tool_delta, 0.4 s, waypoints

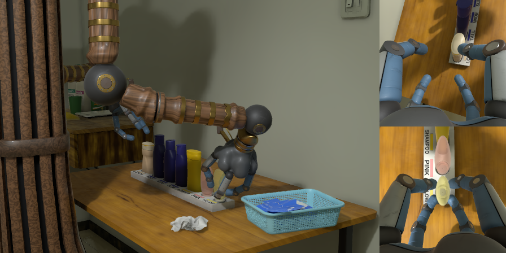R 89 434 1577, -32 81 50, 91 42 -9, 36, tips 0 -29 178, 30 0 178, 1 26 178, -26 -1 178. L -185 319 2027, 57 74 -35, -17 -30 -94, 90, tips 0 55 179, 55 0 179, 0 -54 179, -54 0 179. Camera 495, 0 15 99, 100 1 0

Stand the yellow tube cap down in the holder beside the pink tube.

R500500500500500500539t500478501i522500501m499522501r478501501 L500500500499499500501t500500500i501500501m500500500r500500500
